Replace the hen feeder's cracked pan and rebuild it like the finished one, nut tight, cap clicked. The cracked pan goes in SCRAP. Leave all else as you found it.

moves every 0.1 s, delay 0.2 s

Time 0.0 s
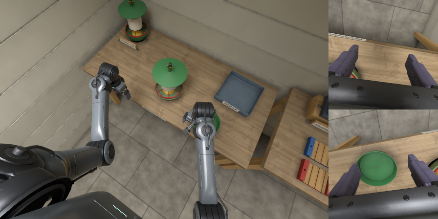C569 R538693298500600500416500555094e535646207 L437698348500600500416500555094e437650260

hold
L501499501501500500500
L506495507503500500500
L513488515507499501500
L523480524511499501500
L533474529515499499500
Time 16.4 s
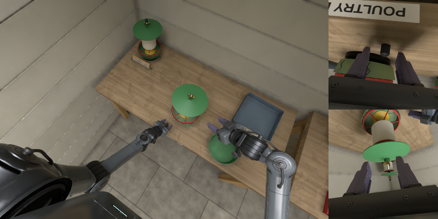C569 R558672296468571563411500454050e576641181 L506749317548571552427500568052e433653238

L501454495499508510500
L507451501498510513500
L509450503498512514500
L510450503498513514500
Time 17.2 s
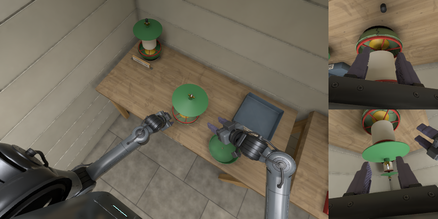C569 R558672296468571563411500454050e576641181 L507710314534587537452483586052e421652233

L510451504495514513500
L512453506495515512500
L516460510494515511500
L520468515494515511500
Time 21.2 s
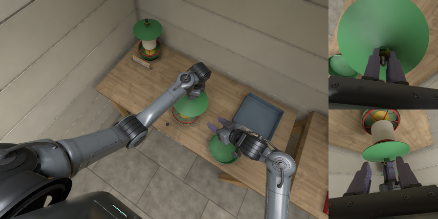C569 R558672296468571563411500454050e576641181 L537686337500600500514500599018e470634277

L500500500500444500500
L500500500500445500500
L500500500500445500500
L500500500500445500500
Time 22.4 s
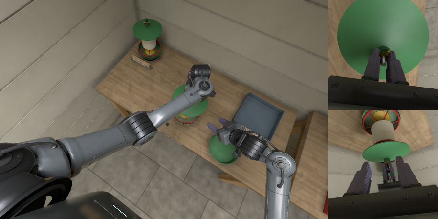C569 R558672296468571563411500454050e576641181 L537686337500600500429500430018e478628278

hold
L499500500500499500500
hold
hold
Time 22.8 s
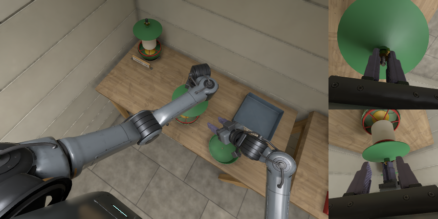C569 R558672296468571563411500454050e576641181 L537686337500600500461500408018e483624278

L500500500500500500534
hold
hold
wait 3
L500500500
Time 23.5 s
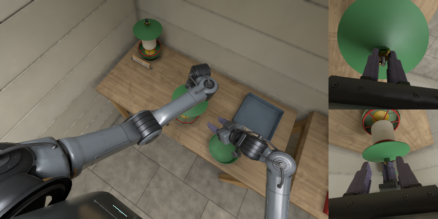C569 R558672296468571563411500454050e576641181 L537686337500600500461500408027e483624278

hold
L499500499
L497500495
L494500492e488511499
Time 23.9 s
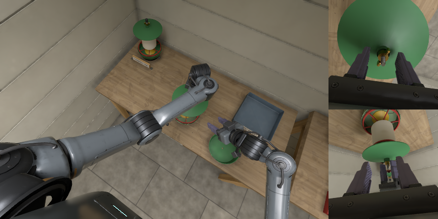C569 R558672296468571563411500454050e576641181 L537686337500600500461500408052e483624278

L485501497500502500500e479515502
L477501504500505500500e474515506
L479500500500506500500e473515505
L486500491500505500500e474516501
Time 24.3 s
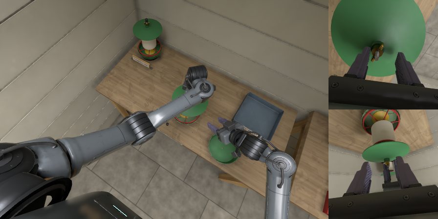C569 R558672296468571563411500454050e576641181 L531686336500600500457500410052e474630279

L490500484499505500500e476514499
L493501482499506501500
L504501483500506501500
L517500484500505500500
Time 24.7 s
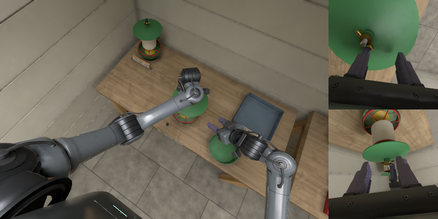C569 R558672296468571563411500454050e576641181 L526686332500600500451500413052e466635279

L524499484500505499500
L525499487500506500500
L519500498500506500500
L513500511500506500500
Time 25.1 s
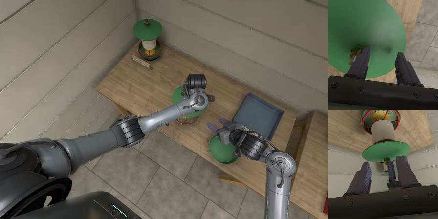C569 R558672296468571563411500454050e576641181 L533686325500600500444500417052e467636276

L510499516500505500500
L507499518500505500500
L497499519500506499500
L485499521500506499500
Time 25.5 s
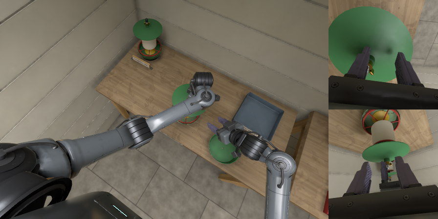C569 R558672296468571563411500454050e576641181 L538686328499600500437500422051e475632275

L476500522501505500500
L475500520501505500500
L479500507500505500500
L483500495500505500500
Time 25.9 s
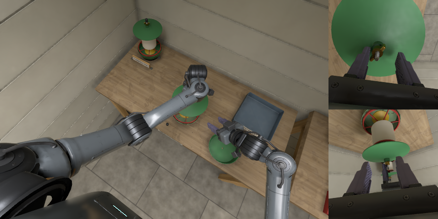C569 R558672296468571563411500454050e576641181 L532686337500600500430500428052e474631278

L485501488500506500500
L487501486500506501500
L498501482499505501500
L510500479499505500500
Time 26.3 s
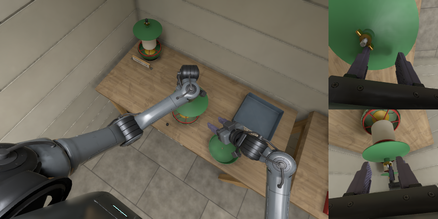C569 R558672296468571563411500454050e576641181 L525686336500600501424501434052e465636278

L518500477500506500500
L520500479500506500500
L518500492500506500500
L516500505500505500500
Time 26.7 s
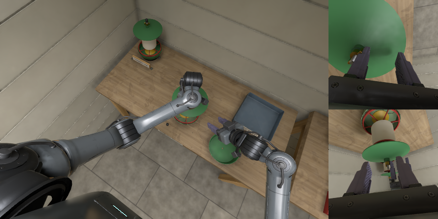C569 R558672296468571563411500454050e576641181 L529686327500600500419500441052e463638276

L515499512500505500500
L513499515500506499500
L503499519500506499500
L492499524500505500500
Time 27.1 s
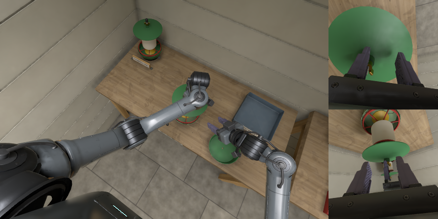C569 R558672296468571563411500454050e576641181 L535686328499600500415499448051e469635275

L485500528501505500500
L483500527501505500500
L482500514500505500500
L482500501500506500500
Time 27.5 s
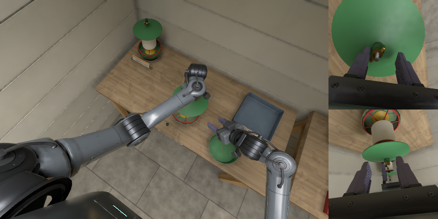C569 R558672296468571563411500454050e576641181 L533686339500600500411500455052e472633278

L481501494500506500500
L483501491500505500500
L492500484500505500500
L503500477500505501500
